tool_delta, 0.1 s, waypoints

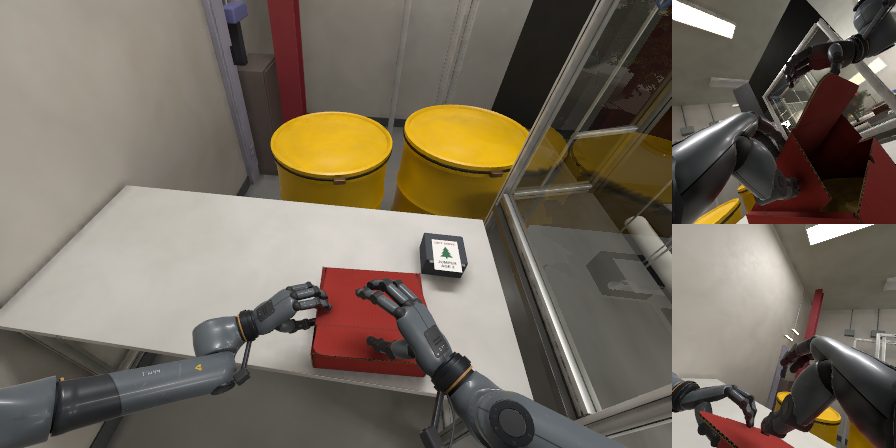R 61 490 247, -65 55 52, -13 -76 63, 76, tips 17 0 124, 28 93 125, 6 93 125, -17 93 121. L -40 616 321, 78 57 27, -48 81 -33, 41, tips 17 -18 123, 26 -76 125, 6 -74 124, -15 -69 121. Base. Head 7 46. Camera 769, 0 72 70, 100 0 0

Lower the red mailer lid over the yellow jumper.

R525499518505498486508t500496500i500504500m500505500r500504500 L500500501500500499498t500499500i500501500m500500500r500500500 B500500500 E498500
